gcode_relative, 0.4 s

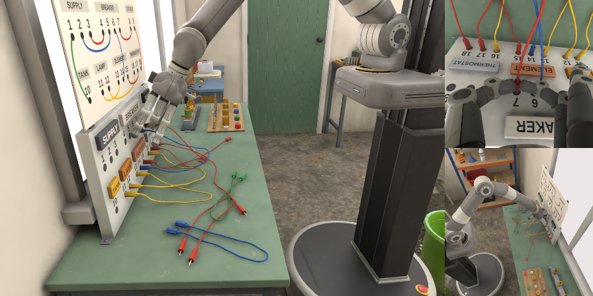R 787 56 178, 51 -2 -86, 3 100 0, 6, tips 0 -18 158, 30 102 174, 0 11 161, -30 93 177. Camera 623 925 479, -5 -91 -41, -100 8 -4

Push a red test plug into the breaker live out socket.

G91 G1 X7.9 Y-0.9 Z-1.2 A0.0 B0.2 C0.2 S0.0
